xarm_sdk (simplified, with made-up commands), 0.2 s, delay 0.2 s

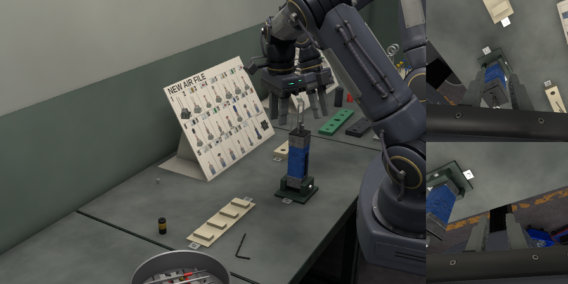R 334 -250 196, -33 17 -93, -46 -89 0, 25. L 410 -68 239, 0 0 -100, 72 -70 0, 34. Base. Camera 77 1126 721, 36 -84 -41, -92 -39 -2
right.set_servo_cartesian([334.2, -250.4, 196.3, 179.9, 21.8, -27.7])
right.set_gripper_position(194)
left.set_servo_cartesian([410.1, -68.3, 239.1, -179.9, 0.1, 45.9])
left.set_gripper_position(266)
base.move(0.0, 0.0, 0.0)

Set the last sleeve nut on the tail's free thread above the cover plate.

right.set_servo_cartesian([358.8, -222.6, 203.6, 180.2, 22.7, -10.3])
left.set_servo_cartesian([468.3, 3.3, 210.9, -179.8, 0.0, 55.0])
left.set_gripper_position(270)
